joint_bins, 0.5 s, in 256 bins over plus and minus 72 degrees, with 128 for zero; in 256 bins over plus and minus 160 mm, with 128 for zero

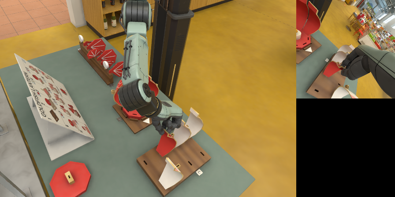R joints -69 46 42 35 -101 -126, 190 603 960, -3 17 -98, -97 -26 -2, 0, tips 19 45 149, 31 64 151, 8 65 149, -13 49 74. Torso joints 787. Base. Camera 440 966 1584, -29 -62 -73, -93 37 6

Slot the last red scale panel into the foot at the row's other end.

128 127 135 129 123 132 1 128 128 128 128 128 128 128 128 128 128 130 124 128 128 128 128
